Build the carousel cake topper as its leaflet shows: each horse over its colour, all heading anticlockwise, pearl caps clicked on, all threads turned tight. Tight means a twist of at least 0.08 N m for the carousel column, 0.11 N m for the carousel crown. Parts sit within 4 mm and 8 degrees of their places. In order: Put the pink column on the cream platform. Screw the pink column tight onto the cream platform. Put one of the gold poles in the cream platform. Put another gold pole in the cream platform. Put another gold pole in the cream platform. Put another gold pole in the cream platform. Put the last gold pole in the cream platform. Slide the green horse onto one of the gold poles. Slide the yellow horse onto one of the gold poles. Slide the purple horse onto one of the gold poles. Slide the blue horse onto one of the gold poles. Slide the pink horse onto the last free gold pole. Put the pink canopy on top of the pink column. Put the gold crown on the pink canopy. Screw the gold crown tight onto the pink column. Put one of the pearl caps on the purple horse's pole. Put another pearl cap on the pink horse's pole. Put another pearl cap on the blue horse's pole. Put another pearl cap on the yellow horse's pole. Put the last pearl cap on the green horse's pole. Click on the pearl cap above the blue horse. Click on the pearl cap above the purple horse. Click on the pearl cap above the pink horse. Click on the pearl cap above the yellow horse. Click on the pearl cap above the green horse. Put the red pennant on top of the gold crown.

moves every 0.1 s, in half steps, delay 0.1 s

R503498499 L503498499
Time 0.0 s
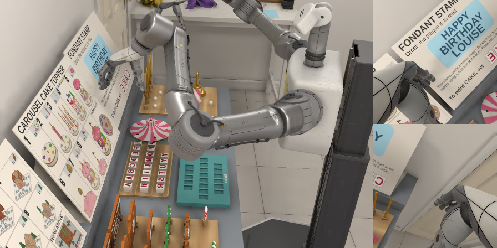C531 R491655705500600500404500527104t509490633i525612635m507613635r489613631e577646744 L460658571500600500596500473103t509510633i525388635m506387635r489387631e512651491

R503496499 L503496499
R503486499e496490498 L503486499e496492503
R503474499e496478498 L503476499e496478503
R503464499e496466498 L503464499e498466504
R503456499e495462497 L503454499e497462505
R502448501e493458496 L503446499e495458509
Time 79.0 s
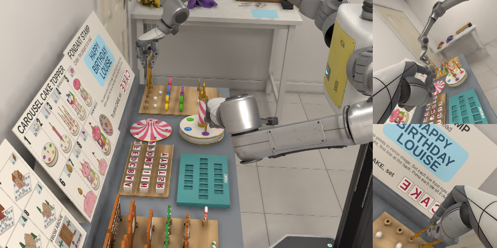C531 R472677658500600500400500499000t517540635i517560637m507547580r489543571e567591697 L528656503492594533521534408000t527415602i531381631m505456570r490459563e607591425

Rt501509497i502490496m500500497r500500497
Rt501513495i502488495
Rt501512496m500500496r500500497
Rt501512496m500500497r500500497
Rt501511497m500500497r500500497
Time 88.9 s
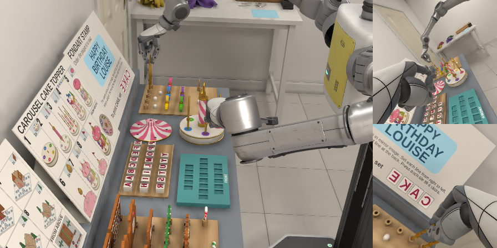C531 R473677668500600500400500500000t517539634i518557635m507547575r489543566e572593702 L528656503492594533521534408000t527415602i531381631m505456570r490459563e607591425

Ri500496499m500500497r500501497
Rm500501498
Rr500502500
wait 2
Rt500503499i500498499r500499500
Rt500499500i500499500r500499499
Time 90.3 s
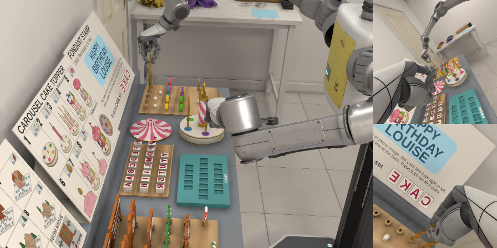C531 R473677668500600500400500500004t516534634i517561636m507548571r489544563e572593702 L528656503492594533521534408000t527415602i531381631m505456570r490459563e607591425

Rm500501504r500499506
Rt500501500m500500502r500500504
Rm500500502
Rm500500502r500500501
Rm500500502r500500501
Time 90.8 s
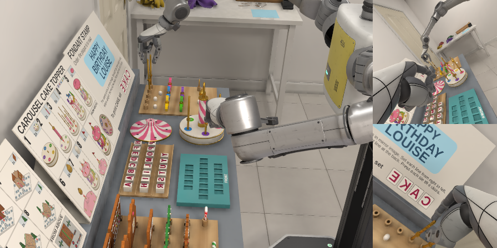C531 R473677668500600500400500500010t516532634i517569636m507548578r489543571e572593702 L528656503492594533521534408000t527415602i531381631m505456570r490459563e607591425

Rm500500502
hold
hold
R497498501m500500501
R491500500
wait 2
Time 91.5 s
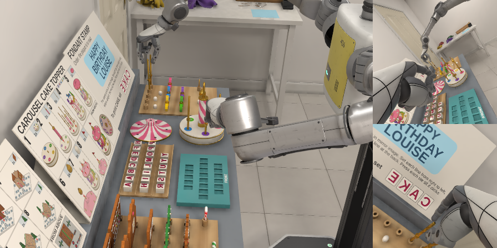C531 R471677668500600500400500500009t516532634i517569636m507547580r489543571e571594701 L528656503492594533521534408000t527415602i531381631m505456570r490459563e607591425

hold
hold
R503496499t501504500i500495500
Rt501506500i500494500
Ri501493500
R503498499501500498500t501505500i501493500
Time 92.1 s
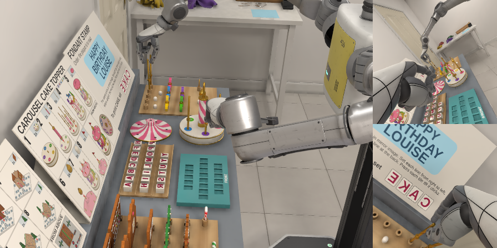C531 R471677668500600500400500500002t516537635i517563636m507547580r489543571e571594701 L528656503492594533521534408000t527415602i531381631m505456570r490459563e607591425

Rt501505500i501494500
Rt501505500i501493499
Rt500502499i500496498
Rt501506497i501492497m500500498r500500499
Rt501511496i502489496m500500496r500500497
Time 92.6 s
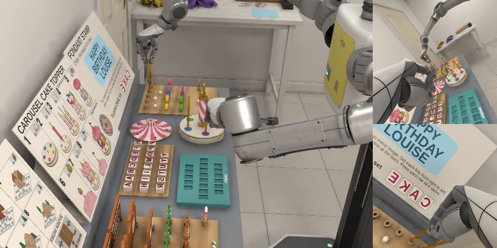C531 R471677668500600500400500500000t517539635i517559636m507547580r489543571e571594701 L528656503492594533521534408000t527415602i531381631m505456570r490459563e607591425

Rt501513496i502488496
Rt501512496m500500497r500500497
Rt501511496m500500497r500500497
Rt501511496m500500497r500500497
Rt501511497m500500497r500500497
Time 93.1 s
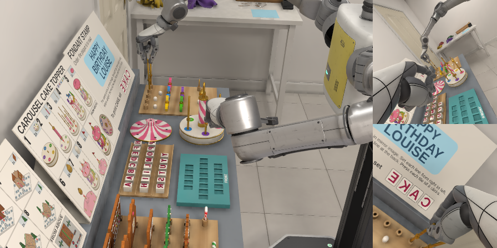C531 R471677668501600500400501500000t517540634i518558636m507548575r489544567e571594701 L528656503492594533521534408000t527415602i531381631m505456570r490459563e607591425

Rt501511497m500500497r500501497
R504484502t501511497m500500497r500501497
R504460502t501512496m500500497r500501497e502482496
R503436499t501512496m500500497
R503424499t501512496m500501497r500501498
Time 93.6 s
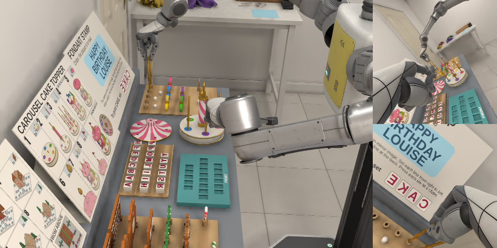C531 R471670668500600500400500499000t517540634i518558636m507548570r489545562e572590701 L528656503492594533521534408000t527415602i531381631m505456570r490459563e607591425

R515430488t501511496
R532442467499500502500t501511496r500502499
R556464443500500504500t501511496
R579482419t501511497
R594496404501500503500t501511497
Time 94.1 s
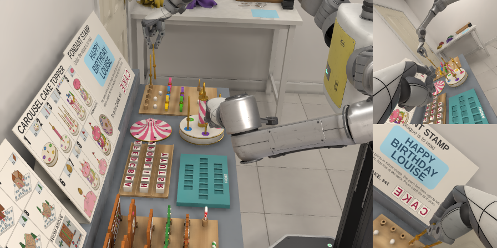C531 R479658660498600500400498500000t517540634i518558636m507549568r489547560e577583702 L528656503493594533521534408000t527415602i531381631m505456570r490459563e607591425

R598504400t501511497e506458483
R598508400501500503500t501512496
R596508399t501512496
R596508399499500502500t501512496
R599506398t501511496
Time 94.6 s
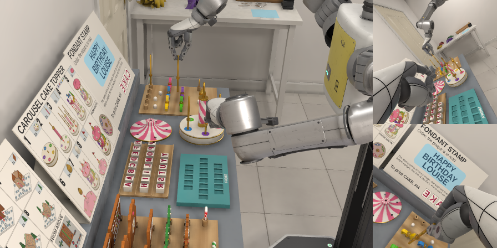C531 R506660632494600500400494500000t517540634i518558636m507549568r489547560e579572697 L528656503493594533521534408000t527415602i531381631m505456570r490459563e607591425

R596502399500500500500t501511496e460474446
R594500404502500501500t501511496e455472434
R581498416t501511497e457476435
R563498438500500500500t501511497e465484446
R539498464t501511497
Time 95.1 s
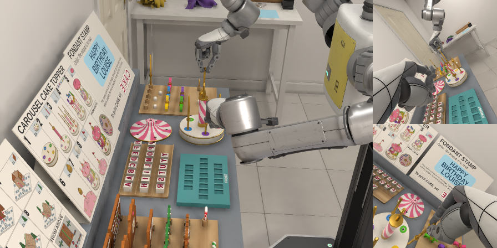C531 R527660610492600500400492500000t517540634i518558636m507549568r489547560e570566683 L528656503492594533521534408000t527415602i531381631m505456570r490459563e607591425

R518500487t501512496
Rt501512496
Rt501512496
Rt500511496
R504506502t500510497i501490497
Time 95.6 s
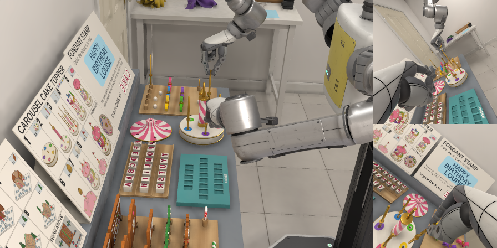C531 R529660608493600500400493500000t517540634i518558636m507549568r489547560e568565682 L528656503492594533521534408000t527415602i531381631m505456570r490459563e607591425

R504518500498500499500t500506498i501494498
R504530502t500505498i501495498m500499502r500499502
R501532503t500505499m500499503
R503532504t500505498m500499503r500499503
R504526502t500505498m500500502r500499502
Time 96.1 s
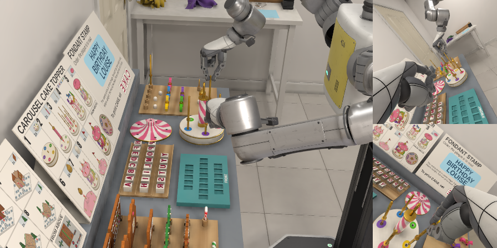C531 R529667608493600499400493500000t517540634i518559636m507548570r489546562e565570681 L528656503492594533521534408000t527415602i531381631m505456570r490459563e607591425

R504524502t500506498
R504524502t500505499m500500501
R504526502
R504530502
R501524503t500506498
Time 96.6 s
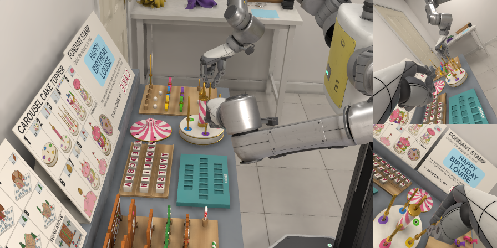C531 R529674608493600499400493500000t517540634i518559636m507548572r489545564e561574679 L528656503492594533521534408000t527415602i531381631m505456570r490459563e607591425

hold
hold
Rt500505498
R504498502t500505499
Rt500503499i500497499
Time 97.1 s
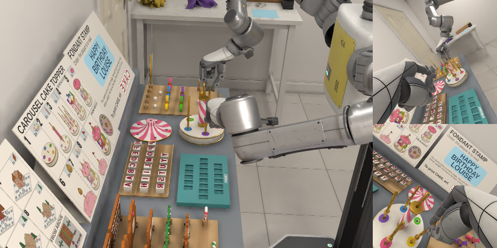C531 R529675608493600500400493500000t517540634i518559636m507548572r489545564e560576679 L528656503492594533521534408000t527415602i531381631m505456570r490459563e607591425

Rt500501500i500501500
Rt500499500
hold
Rt500499500i500501500
Rt500499500
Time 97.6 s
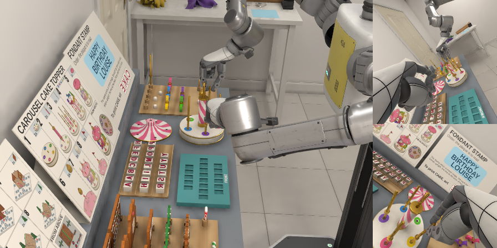C531 R529675608493600500400493500000t517538634i518560636m507548572r489545564e560576679 L528656503492594533521534408000t527415602i531381631m505456570r490459563e607591425

Rt499495500i499505500
Rt499493500i499508500m500500502r500499504
Rt499495500r500499505
Rt500498500m500500502r500499506
Rm500500502
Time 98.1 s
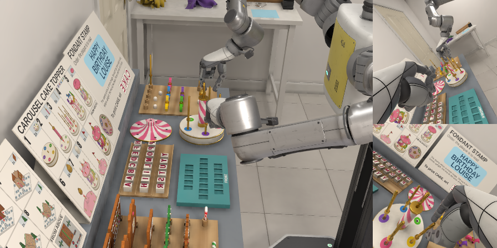C531 R529675608493600500400493500009t516532634i517568636m507548574r489544569e560576679 L528656503492594533521534408000t527415602i531381631m505456570r490459563e607591425

Rm500500502
R504486502m500500502r500500501
R504464502m500500502e519474503
R495446511m500500502e534462517
R485440526m499500502e546466533
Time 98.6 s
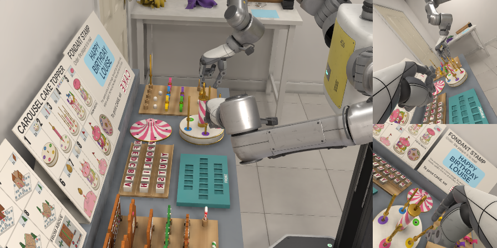C531 R529671608493600500400493500010t516532634i517569636m507548577r489544571e562573680 L528656503493594533521534408000t527415602i531381631m505456570r490459563e607591425

R464444553498500499500m499500502e560478555
R442454583499500497500m500500502
R426466601499500497500m500500502
R420476609499500497500
R420482609499500497500
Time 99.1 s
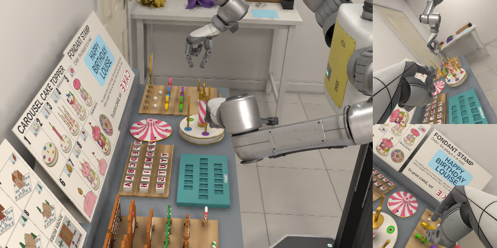C531 R513659628495600499400495500010t516532634i517569636m507547580r489544571e580570697 L528656503492594533521534408000t527415602i531381631m505456570r490459563e607591425

R420486609501500498500
R420490609501500498500e519524528
R419496611e508526520
R419502611500500500500
R421510612501500498500
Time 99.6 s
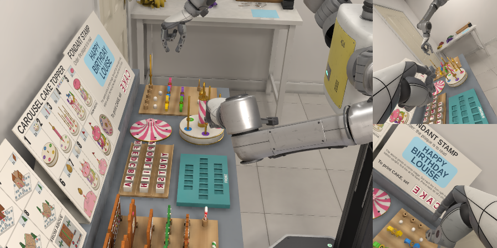C531 R491657656498600500400498500010t516532634i517569636m507547580r489544571e584577704 L528656503492594533521534408000t527415602i531381631m505456570r490459563e607591425

R423520607
R428532598501500498500
R442542578
R461552554
R481556528
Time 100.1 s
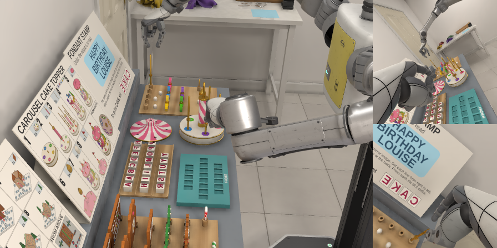C531 R474666678501600500400501500010t516532634i517569636m507547580r489544571e578589706 L528656503492594533521534408000t527415602i531381631m505456570r490459563e607591425

R494552508
R501544498e481520493
R504536497e486512493
R504522497
R504510497
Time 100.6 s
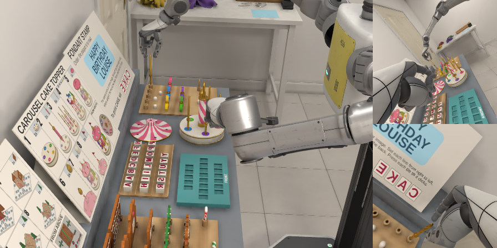C531 R473676680500600500400500500010t516532634i517569636m507547580r489544571e576594705 L528656503492594533521534408000t527415602i531381631m505456570r490459563e607591425

hold
hold
hold
R501498498t500503500i500495500
R502498496t501505500i501493500
Ri501493500
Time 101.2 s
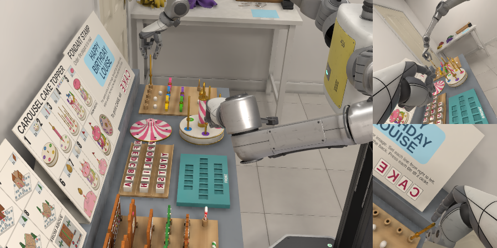C531 R473677680500600500400500500007t516534634i517567636m507547580r489544571e575594705 L528656503492594533521534408000t527415602i531381631m505456570r490459563e607591425

Rt501504500i501493499
Rt500504500i500493500
Rt500504500i500494500
Rt500501500i500497500
Rt500505498i501495497m500500499
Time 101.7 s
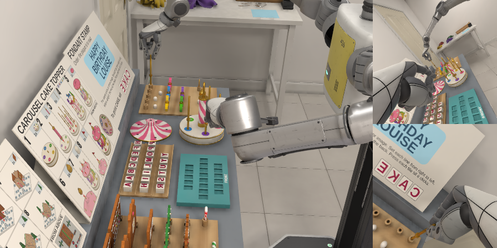C531 R473677679500600500400500500000t516538635i518558636m507547580r489544571e575594705 L528656503492594533521534408000t527415602i531381631m505456570r490459563e607591425

Rt501510496i502492496m500500496r500500497
Rt501513495i502490495
Rt501511496m500500497r500500497
Rt500510497i501489496m500500497r500500497
Rt500509497m500500497r500500497
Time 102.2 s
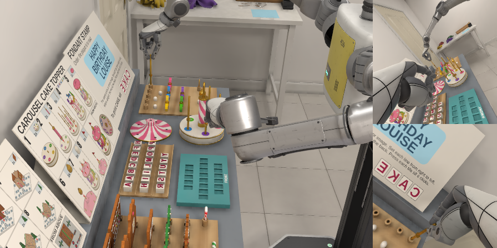C531 R473677679500600500400500500000t517540633i518558635m507548575r489544567e575594705 L528656503492594533521534408000t527415602i531381631m505456570r490459563e607591425

Rt501510497m500500497r500500497
Rt500508498i501492497
Rt500503499i500497499m500500501r500500501
Rt500500499i500501500
Rt500499500
Ri500501500
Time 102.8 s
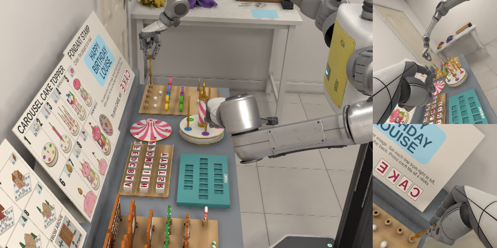C531 R473677679500600500400500500000t517538634i518559635m507548574r489544566e575594705 L528656503492594533521534408000t527415602i531381631m505456570r490459563e607591425

Rt500499500i500501500
Rt500498500i500503500
Rt499494500i499508500m500500502r500500502
Ri499508500r500500504
Rm500500502
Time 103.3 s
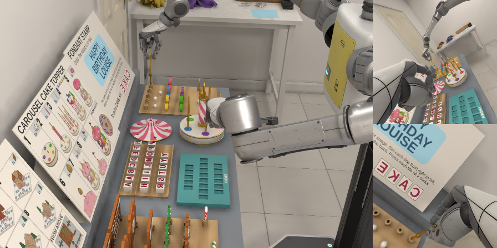C531 R473677679500600500400500500005t516534634i517564635m507548575r489544567e575594705 L528656503492594533521534408000t527415602i531381631m505456570r490459563e607591425

Rt500500501i499503500m500500502r500500503
Rt500501500m500500502
Rm500500502
Ri500501500m500500502
hold
Rm500499501
hold
R502498501
R504498506r500500501
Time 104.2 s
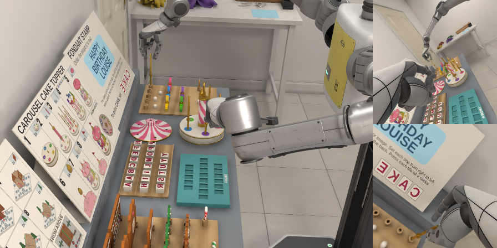C531 R473677679500600500400500500008t516533634i517569635m507547580r489544571e575594705 L528656503492594533521534408000t527415602i531381631m505456570r490459563e607591425

R505498512
hold
R504498505
hold
hold
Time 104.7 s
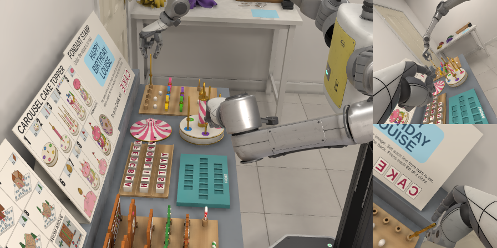C531 R474677681500600500400500500008t516533634i517569635m507547580r489544572e576594705 L528656503492594533521534408000t527415602i531381631m505456570r490459563e607591425

R502498501i500499500
R501498503t500504500i500496500
hold
Ri500495500
R503498499t500503500i500495500
Rt501503500i501495500
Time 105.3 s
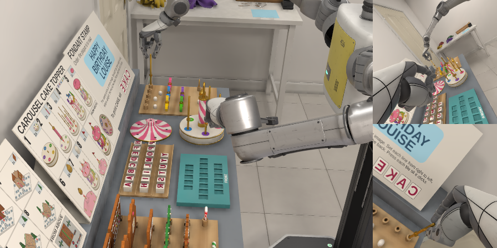C531 R473677681500600500400500500001t516537634i517563636m507547580r489544572e576594705 L528656503492594533521534408000t527415602i531381631m505456570r490459563e607591425

Ri501495500
Rt501503500i501495500
Rt500499500i500499500
Rt500504499i500496498m500500499r500500499
Rt501509497i501492496m500500497r500500497
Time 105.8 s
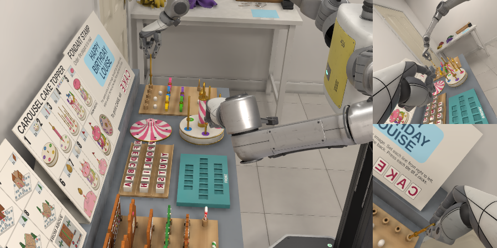C531 R473677681500600500400500500000t516538634i518559636m507547580r489544572e576594705 L528656503492594533521534408000t527415602i531381631m505456570r490459563e607591425

Rt501512496i502490496m500500496
Rt501511497r500500497
Rt501510497m500500497r500500497
R503494499t500510497m500500497r500500497
R503472499t500510497m500500497r500500497
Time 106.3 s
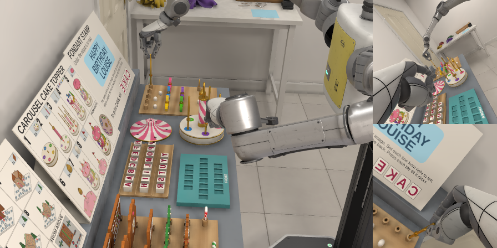C531 R473677681500600500400500500000t517540634i518559635m507547575r489544567e576594705 L528656503492594533521534408000t527415602i531381631m505456570r490459563e607591425

R502446501t501510497m500500497r500500497
R503426499
R505422494t501509497m500500497r500501497
R518434469
R532454442t501509497i501490496m500500497r500501498
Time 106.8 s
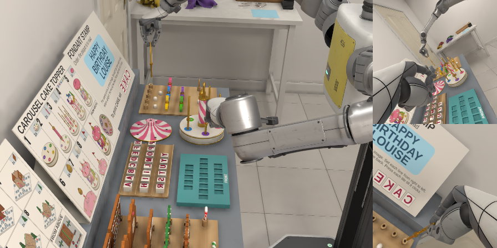C531 R474662680500600500400500500000t517540634i518559635m507547571r489544563e579590706 L528656503492594533521534408000t527415602i531381631m505456570r490459563e607591425

R548474410499500502500e505454485
R560490387t501509497m500501498r500501499e498450477
R566500374501500503500
R567506373
R566508374
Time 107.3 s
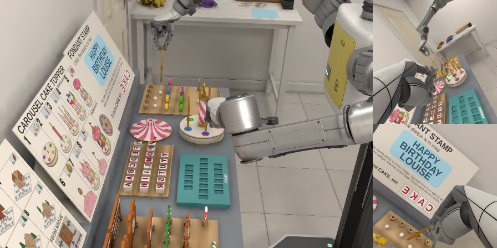C531 R487658655497600500400497500000t517540634i518558635m507548568r489546561e581578702 L528656503493594533521534408000t527415602i531381631m505456570r490459563e607591425

R566508374500498500500
R565504376e459470443
R566502374500500500500e453468434
R566500379500500500500t501510497r500501499e451472428
R562498386e451478428
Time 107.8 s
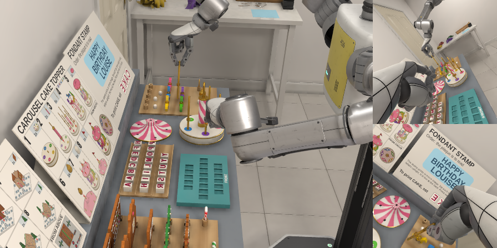C531 R504660623496600500400496500000t517540634i518558635m507548568r489546561e573569690 L528656503493594533521534408000t527415602i531381631m505456570r490459563e607592425

R550498411500500500500e460484437
R533496439e471490452
R519498472e484496474
R509498491
hold
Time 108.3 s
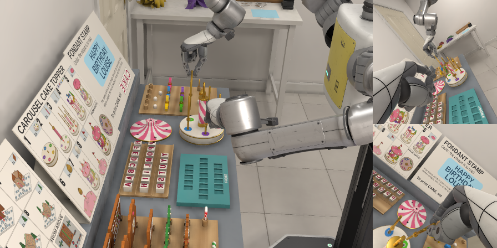C531 R513660605495600501400495500000t517540634i518558635m507548568r489547560e565565677 L528656503492594533521534408000t527415602i531381631m505456570r490459563e607591425

hold
R502510501501500498500
R502520501502500496500
R501528503504500497500
R501530503504500497500
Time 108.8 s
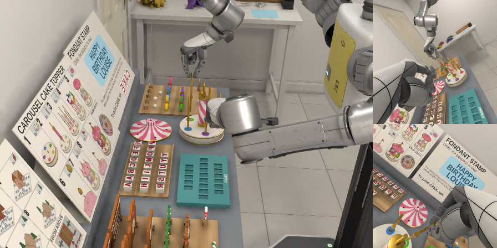C531 R513662605497600501400497500000t517540634i518558635m507548568r489547560e564566676 L528656503492594533521534408000t527415602i531381631m505456570r490459563e607591425

R501526503
R503522504
R504518502t501510497i502491497
R504516502t501510496
R502518501t501510497
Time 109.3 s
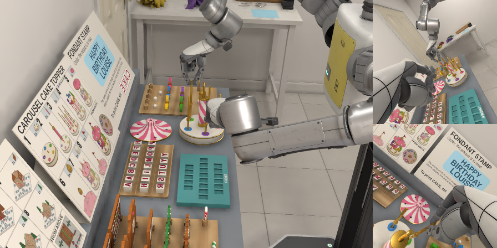C531 R513669605498600503400498500000t517540634i518559635m507548568r489547560e560569674 L528656503492594533521534408000t527415602i531381631m505456570r490459563e607591425

R503524504
R503528504
R503528504
R502518501t500505498m500501500
Rt500506498i501492497
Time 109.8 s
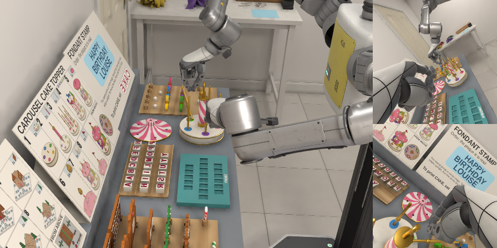C531 R512676606498600503400498500000t518544633i519556634m507548568r489547560e557574673 L528656503492594533521534408000t527415602i531381631m505456570r490459563e607591425

R504498502t500498501i499501501m500499513r500497512
Rt500500501i499500501
Rt500501501i499499501r500498509
Rt500503501i500498500
Rt500504501
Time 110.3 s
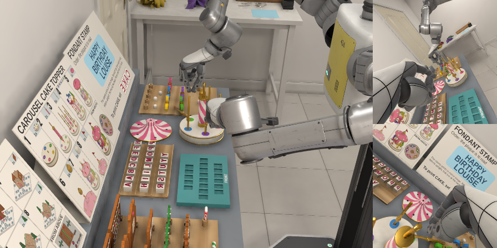C531 R513675606498600503400498500000t517542635i518557636m507547581r489544571e557574673 L528656503492594533521534408000t527415602i531381631m505456570r490459563e607591425

Rt500503499i501495499m500500499
Rt500501498i500498499
Rt499495499i499504500
Rt499491499i499511500
Rt499492500i498516502m500500501
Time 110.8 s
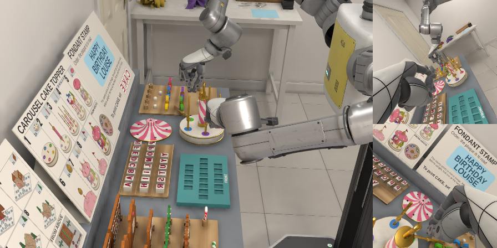C531 R513675606498600503400498500000t517538634i518558636m507547580r489544571e557574673 L528656503492594533521534408000t527415602i531381631m505456570r490459563e607591425

Ri498514501
Ri499505499
hold
hold
hold
hold
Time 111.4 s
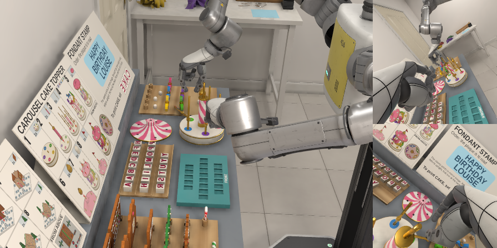C531 R513675606498600503400498500009t516533634i516568635m507547581r489544571e557574673 L528656503492594533521534408000t527415602i531381631m505456570r490459563e607591425

R504482502
R504460502
R500460504505522498500
R498478508512552495500
R494498508516578490500e458498407
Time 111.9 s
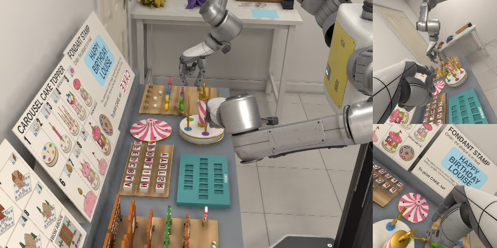C531 R513669607500600506401499516009t516533634i516568635m507547581r489544571e557570669 L529656503492594533521534408000t527415602i531381631m505456570r490459563e607591425

R491514509520590488500
R489524512520594483500
R491528518516596481500
R490532524513596480500
R491536527509596478500
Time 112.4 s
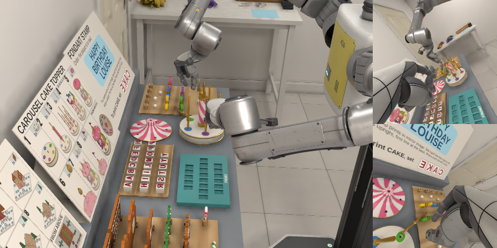C531 R510675610523597511445504583009t516533634i516568635m507547581r489544571e546579649 L528656503492594533521534408000t527415602i531381631m505456570r490459563e607591425

R490540529504596475500
R490540529499594475500
R492540529496594478500
R494540530493594478500
R494540533488594480500e496588538
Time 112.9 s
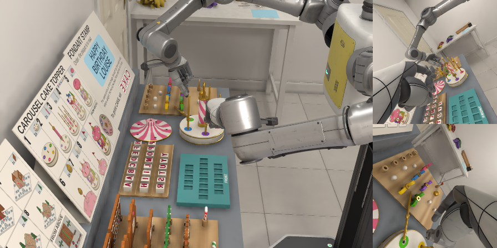C531 R508685615541589481527508596009t516533634i516568635m507547581r489544571e540601651 L528656503492594533521534408000t527415602i531381631m505456570r490459563e607591425

R497538532482594482500e506580555
R499536533480594486500
R502534532479592489500
R502532530480580495500
R503530526484562496500
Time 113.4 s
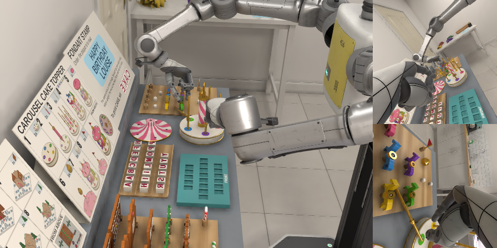C531 R506694621520579441588512545009t516533634i516568635m507547581r489544571e545618670 L528656503492594533521534408000t527415602i531381631m505456570r490459563e607591425

R501520516489536499500
R501508507496516500500
R502500501
R504500500499500502500
hold
